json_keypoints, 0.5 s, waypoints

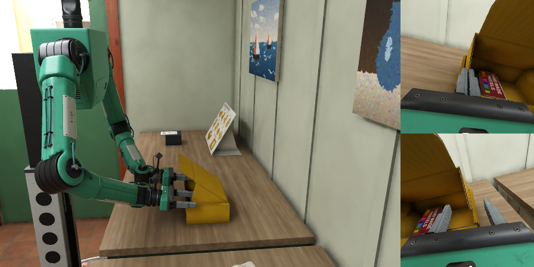R 499 -267 99, 99 -2 -11, -3 -100 -5, 68. L 500 -56 99, 99 2 -10, 3 -100 4, 2. Base. Camera 434 -1350 668, 9 96 -27, 100 -9 -1
{"right": {"points": [379.8, -264.0, 112.1, 500.3, -223.2, 101.2, 497.7, -310.6, 96.9]}, "left": {"points": [380.8, -58.7, 110.9, 500.5, -66.7, 99.2, 499.9, -45.0, 98.3]}, "base": [0.0, 0.0, 0.000]}

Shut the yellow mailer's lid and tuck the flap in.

{"right": {"points": [317.9, -263.6, 132.8, 436.4, -220.1, 113.1, 437.4, -307.3, 121.5]}, "left": {"points": [380.7, -58.6, 110.0, 500.4, -66.0, 98.2, 499.8, -45.6, 97.4]}, "base": [0.1, 0.0, 0.000]}
